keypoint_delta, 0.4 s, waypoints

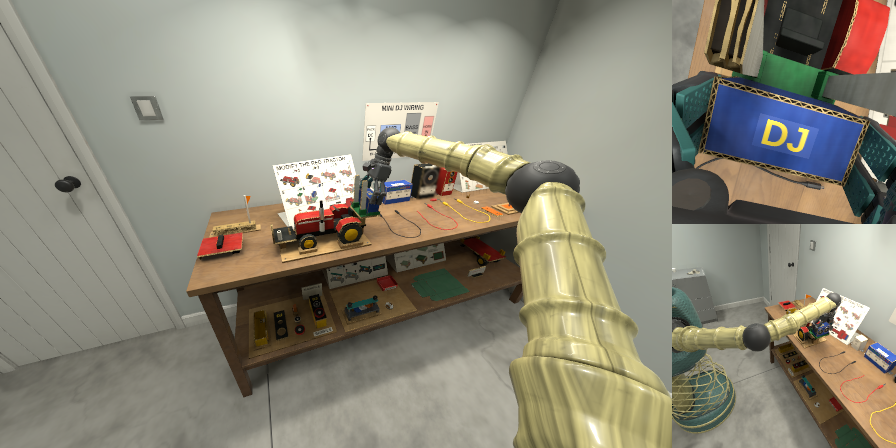R 137 374 859, -26 97 -3, -32 -6 95, 102. Base. Head -19 30. Camera 549, 0 51 86, 100 0 0

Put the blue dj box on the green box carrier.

R498510507503496494504507485 B500500500 E501500
